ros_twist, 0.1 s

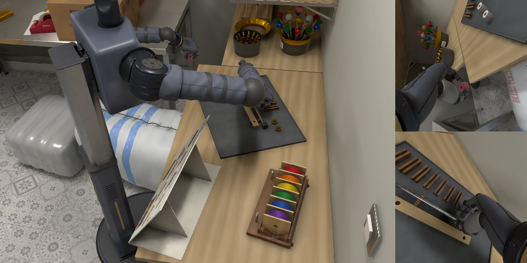R 592 -88 57, -17 5 -98, 95 -27 -17, 9, tips 16 35 123, 23 59 125, 6 59 124, -10 40 65, -21 39 58. L 506 382 83, 19 43 -88, -91 41 0, 11, tips 15 -28 124, 16 -64 125, 6 -45 63, -10 -43 56, -22 -42 51. Base. Camera -225 -1120 1170, 32 65 -69, 88 -48 -4

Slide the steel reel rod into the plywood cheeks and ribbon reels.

right_twist: {linear: {x: 0.000, y: 0.000, z: 0.000}, angular: {x: 0.00, y: 0.00, z: 0.00}}
right_gripper: {position: 0.016}
right_thumb: {thumb_x: 0.000, thumb_y: 0.000, thumb_z: 0.000}
right_index: {index_x: 0.000, index_y: 0.000, index_z: 0.000}
right_middle: {middle_x: 0.000, middle_y: 0.000, middle_z: 0.000}
right_ring: {ring_x: 0.000, ring_y: 0.000, ring_z: 0.000}
right_little: {little_x: 0.000, little_y: 0.000, little_z: 0.000}
left_twist: {linear: {x: 0.000, y: 0.000, z: 0.000}, angular: {x: 0.00, y: 0.00, z: 0.00}}
left_gripper: {position: 0.000}
left_thumb: {thumb_x: 0.000, thumb_y: 0.000, thumb_z: 0.000}
left_index: {index_x: 0.000, index_y: 0.000, index_z: 0.000}
left_middle: {middle_x: 0.000, middle_y: 0.000, middle_z: 0.000}
left_ring: {ring_x: 0.000, ring_y: 0.000, ring_z: 0.000}
left_little: {little_x: 0.000, little_y: 0.000, little_z: 0.000}
cmd_vel: {linear: {x: 0.000, y: 0.000}, angular: {z: 0.00}}
